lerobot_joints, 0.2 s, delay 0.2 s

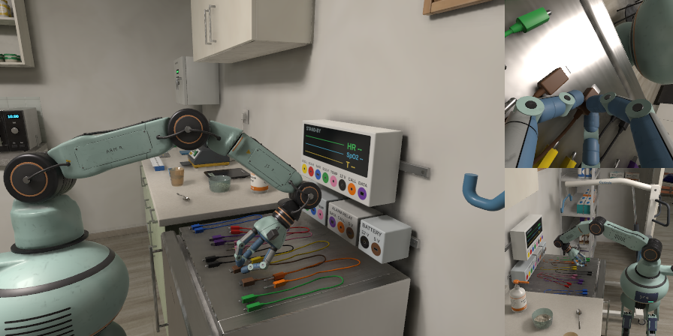R joints 106 70 60 -6 98 -136, -210 -448 34, 1 73 -68, 87 33 37, 9, tips 0 -15 145, 5 3 141, -13 11 146. Torso joints 281. Base. Camera -911 -195 483, 90 -37 -24, -38 -93 0
{"j1.pos": 105.8, "j2.pos": 69.7, "j3.pos": 59.7, "j4.pos": -6.0, "j5.pos": 97.9, "j6.pos": -136.5, "grip.pos": 7, "thumb_x.pos": 0.0, "thumb_y.pos": -15.4, "thumb_z.pos": 145.3, "index_x.pos": 4.8, "index_y.pos": 2.9, "index_z.pos": 141.0, "middle_x.pos": -12.9, "middle_y.pos": 11.0, "middle_z.pos": 145.7, "t1.pos": 281.2, "forward.pos": 0.0, "left.pos": 0.0, "turn_left.pos": 0.0}

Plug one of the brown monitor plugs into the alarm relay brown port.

{"j1.pos": 105.9, "j2.pos": 68.3, "j3.pos": 60.1, "j4.pos": -6.1, "j5.pos": 98.8, "j6.pos": -136.7, "grip.pos": 0, "thumb_x.pos": 0.0, "thumb_y.pos": -10.1, "thumb_z.pos": 142.6, "index_x.pos": 7.7, "index_y.pos": 4.2, "index_z.pos": 142.4, "middle_x.pos": -9.7, "middle_y.pos": 2.3, "middle_z.pos": 142.7, "t1.pos": 281.2, "forward.pos": 0.1, "left.pos": 0.1, "turn_left.pos": 0.0}
